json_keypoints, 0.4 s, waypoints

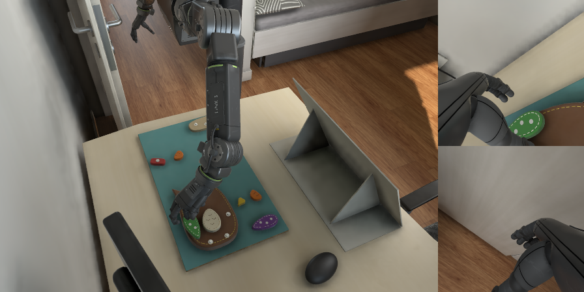R 160 -427 688, -28 2 -96, 96 -1 -28, 81, tips 13 -10 103, 18 89 104, 3 90 105, -11 90 102, -24 88 86. L 278 734 834, 1 0 -100, -97 -26 0, 67, tips 12 1 105, 20 -79 105, 5 -79 105, -8 -34 55, -17 -32 50. Base. Camera 371 1176 1571, -25 -63 -74, -93 36 0
{"right": {"points": [193.9, -429.3, 803.6, 112.1, -426.5, 702.5, 208.7, -427.1, 674.4], "thumb": [12.5, -10.4, 103.3], "index": [17.7, 89.0, 104.3], "middle": [3.3, 89.6, 105.3], "ring": [-10.5, 89.9, 102.2], "little": [-23.7, 87.9, 85.8]}, "left": {"points": [277.4, 734.5, 954.0, 236.0, 722.7, 833.8, 320.3, 745.3, 834.2], "thumb": [12.5, 0.6, 104.8], "index": [19.7, -79.2, 105.3], "middle": [5.4, -79.3, 105.1], "ring": [-8.0, -33.7, 55.1], "little": [-17.5, -32.5, 50.3]}, "base": [0.0, 0.0, 0.000]}

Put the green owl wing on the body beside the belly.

{"right": {"points": [193.9, -429.3, 803.6, 112.1, -426.6, 702.4, 208.7, -427.2, 674.4]}, "left": {"points": [281.1, 731.7, 925.0, 249.9, 723.2, 804.9, 312.4, 741.7, 805.1], "thumb": [12.6, -10.1, 104.9], "index": [19.7, -66.0, 105.3], "middle": [5.4, -66.2, 105.2], "ring": [-8.1, -33.9, 54.3], "little": [-17.2, -32.4, 50.4]}}
